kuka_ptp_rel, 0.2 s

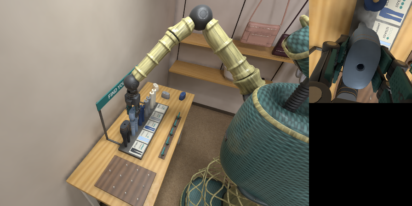R joints 133 13 31 101 -44 -48 140, 748 -70 232, 1 0 -100, -100 8 -1, 45. Torso joints 718. Camera 413 579 963, 21 -71 -67, -95 -32 4

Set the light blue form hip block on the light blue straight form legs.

PTP_REL {A1 -0.33, A2 -0.17, A3 -0.24, A4 0.11, A5 -0.18, A6 0.55, A7 -0.10}
GRIP(24.6)
